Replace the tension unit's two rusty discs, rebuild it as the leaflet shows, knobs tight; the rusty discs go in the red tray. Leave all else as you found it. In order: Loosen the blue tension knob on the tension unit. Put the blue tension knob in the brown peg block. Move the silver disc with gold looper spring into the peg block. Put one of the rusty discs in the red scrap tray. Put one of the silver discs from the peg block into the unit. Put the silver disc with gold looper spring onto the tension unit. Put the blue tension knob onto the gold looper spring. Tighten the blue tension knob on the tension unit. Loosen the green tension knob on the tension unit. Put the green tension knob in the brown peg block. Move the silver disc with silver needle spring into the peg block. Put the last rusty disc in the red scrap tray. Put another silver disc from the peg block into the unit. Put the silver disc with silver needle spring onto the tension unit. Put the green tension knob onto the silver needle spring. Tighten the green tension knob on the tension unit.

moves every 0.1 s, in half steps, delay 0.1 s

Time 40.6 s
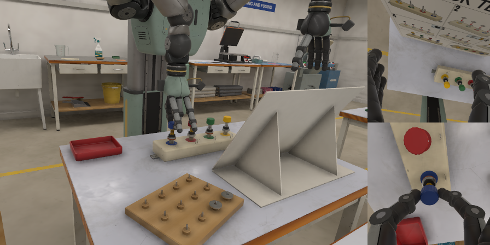C517 R491560447499600499543500410023t500480647i523604628m500520648r477604628e445433425 L590509454500600500424500436126t500576645i523426647m500426647r477426647e581423529

Rt500501499m500495498
Rt500483498m500505498
Rt500485497m500508498
Rt500484497m500510498
Rt500492499m500509500
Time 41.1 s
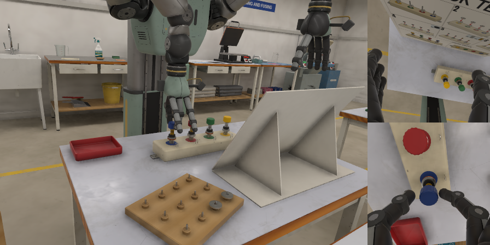C517 R491560447500600500543500410039t500468645i523604628m500525646r477604628e445434425 L590509454500600500424500436126t500576645i523426647m500426647r477426647e581423529

Rt500499501m500504501
Rt500504501m500501501
Rt500505500m500499500
hold
hold
